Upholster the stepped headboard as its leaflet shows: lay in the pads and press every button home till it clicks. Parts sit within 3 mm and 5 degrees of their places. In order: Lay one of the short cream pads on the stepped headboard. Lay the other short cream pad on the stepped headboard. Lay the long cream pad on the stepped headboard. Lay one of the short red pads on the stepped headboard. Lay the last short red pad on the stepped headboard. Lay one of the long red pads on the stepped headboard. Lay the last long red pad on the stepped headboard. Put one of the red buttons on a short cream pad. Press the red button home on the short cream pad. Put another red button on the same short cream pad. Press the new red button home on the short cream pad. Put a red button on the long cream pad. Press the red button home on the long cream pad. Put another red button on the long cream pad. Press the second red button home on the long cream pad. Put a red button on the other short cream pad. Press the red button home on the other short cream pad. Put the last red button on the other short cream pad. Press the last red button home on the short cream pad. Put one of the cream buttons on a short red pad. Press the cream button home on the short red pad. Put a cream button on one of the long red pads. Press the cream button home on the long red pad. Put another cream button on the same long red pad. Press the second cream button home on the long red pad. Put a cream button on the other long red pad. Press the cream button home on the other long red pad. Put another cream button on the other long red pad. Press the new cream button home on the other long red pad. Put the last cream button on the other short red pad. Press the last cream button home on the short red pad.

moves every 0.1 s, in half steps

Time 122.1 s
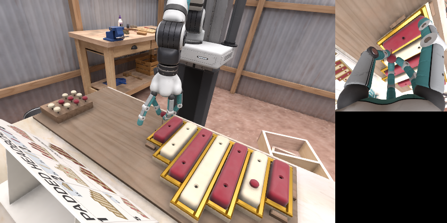C532 R506583374499600500584501446020t500483646i589471645m511515646r490514646l410471645e520447444

R604498467t500507497m496494497
R604498467t500507496r504495497
R602498466t500508496m496493496
R602498466t500509495r504494496
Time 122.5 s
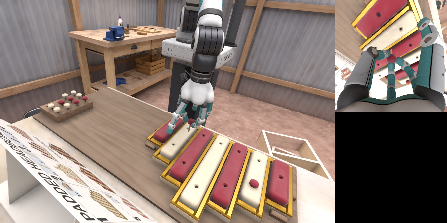C532 R529583366499600500584501446020t500483646i589471645m511515646r490514646l410471645e530449439

R603498465m495492496
R603498465m495493496
R603498465t500508496r503495497
R603498468t500506497m497495497r502497498
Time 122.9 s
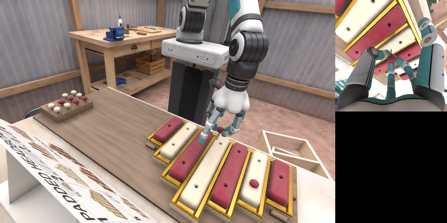C532 R553583358499600500584501446019t500483646i589471645m511515646r490514646l410471645e541454435

R603498468
R602498466m496494497r503496498
R594502469t500507497
R580504473t500508496m496493496r504495497
